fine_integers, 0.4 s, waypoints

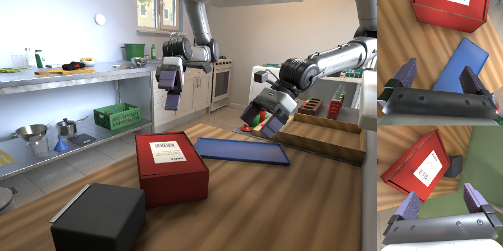R 261 -84 204, 65 38 -66, 58 33 75, 94. L 137 127 138, 49 -37 -79, -60 -80 0, 94. Camera 706 319 346, -75 -56 -36, -61 79 3
26073,-8442,20386,12707,22056,9905,9381,13728,12719,13765,26442,-8855,9049,9400

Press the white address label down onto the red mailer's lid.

done
